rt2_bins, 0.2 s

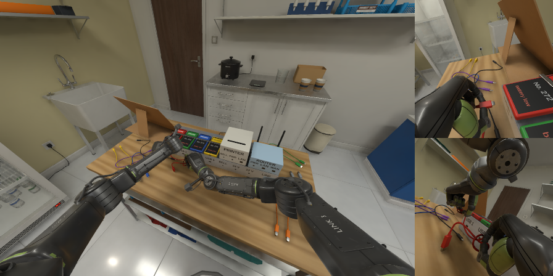R 600 152 54, 51 51 -69, 62 34 71, 0, tips 19 40 105, 20 49 106, 7 45 62, -10 43 56, -22 42 51. L 658 287 73, 45 3 -89, -13 -99 -10, 0, tips 16 -36 105, 19 -56 108, 6 -45 62, -10 -43 56, -22 -41 51. Base. Head 4 39. Camera 111 7 628, 77 5 -63, 7 -100 0

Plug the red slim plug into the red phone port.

0 128 128 128 128 128 128 255 128 128 128 128 128 128 128 128 128 128 128 128 128 128 128 137 126 128 129 127 128 255 128 128 128 128 128 128 128 128 128 128 128 128 128 128 128 128 128 128 128 128
